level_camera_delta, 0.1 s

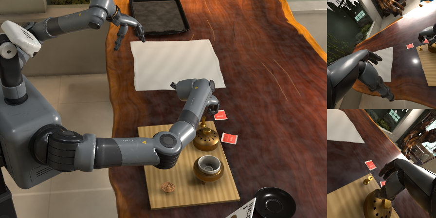R 198 1212 1422, 4 100 4, 81 -6 58, 42, tips 17 18 123, 26 76 125, 6 76 124, -13 40 66. L -105 972 1560, 0 100 0, -79 0 -61, 96, tips 17 13 122, 29 -106 123, 6 -107 125, -18 -107 121. Base. Camera 2100, 2 64 77, 100 -3 0

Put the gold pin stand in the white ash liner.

R500502527501498498502t500499500i500500500m500501500r500500500 L500500500500500500500 B500500500
